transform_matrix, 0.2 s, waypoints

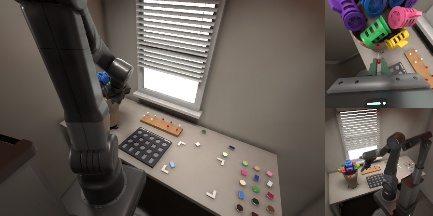R 383 122 255, 31 41 -86, 80 -60 0, 10. Base. Camera -204 -259 672, 81 18 -56, 26 -96 6
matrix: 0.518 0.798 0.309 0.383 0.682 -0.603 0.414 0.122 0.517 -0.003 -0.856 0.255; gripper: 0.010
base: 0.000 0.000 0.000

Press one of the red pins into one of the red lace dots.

matrix: 0.516 0.798 0.311 0.383 0.681 -0.603 0.417 0.123 0.520 -0.003 -0.854 0.254; gripper: 0.000
base: 0.000 0.000 0.001
